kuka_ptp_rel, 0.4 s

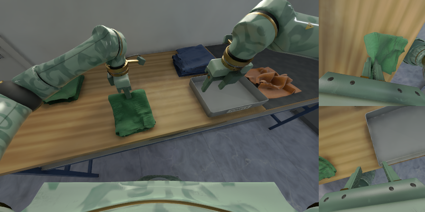R joints 108 51 -89 121 -126 109 25, 454 -205 175, 17 1 -99, 18 -98 2, 60. L joints 80 32 -66 107 130 -136 -131, 468 136 115, -2 -1 -100, -95 -31 2, 7. Torso joints 287. Base. Head 0 55. Camera 159 0 471, 57 0 -82, 0 -100 0

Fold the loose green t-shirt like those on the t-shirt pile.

L: PTP_REL {A1 8.79, A2 1.25, A3 -1.85, A4 3.24, A5 9.09, A6 -1.31, A7 6.95}
L: GRIP(5.4)
